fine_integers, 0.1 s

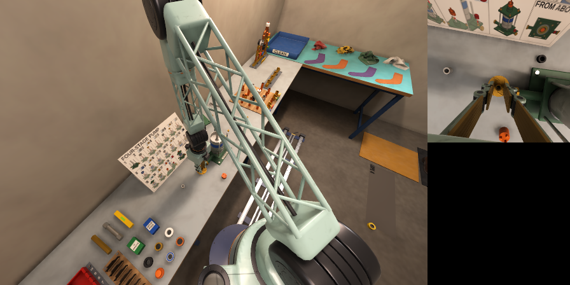R 510 271 834, 0 0 -100, 82 -58 0, 29. Base. Head -2 55. Camera 52 207 1762, 58 -2 -82, -4 -100 0
51020,27084,83448,-27884,-14434,8,2945,0,0,0,-381,9548

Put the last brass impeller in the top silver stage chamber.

51022,27185,83441,-27865,-14453,23,43,-4,-2,1,-374,9549
